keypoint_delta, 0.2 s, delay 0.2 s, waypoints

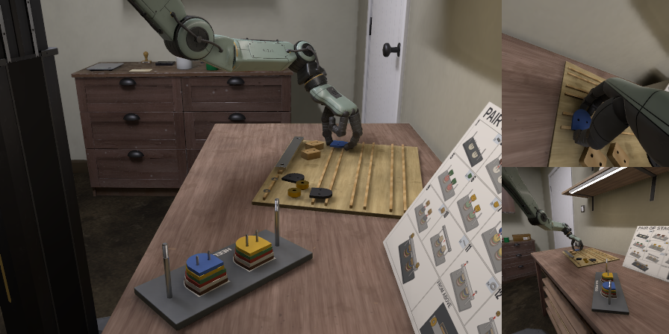R 242 423 1316, 0 100 0, 77 -1 -63, 43, tips 19 24 149, 31 86 150, 8 85 150, -13 49 72. Base. Camera 452, -1 35 94, 100 2 0

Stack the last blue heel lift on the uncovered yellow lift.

R500491500512500491489500510t501511498i499493499m500496499r500501497 B500500501
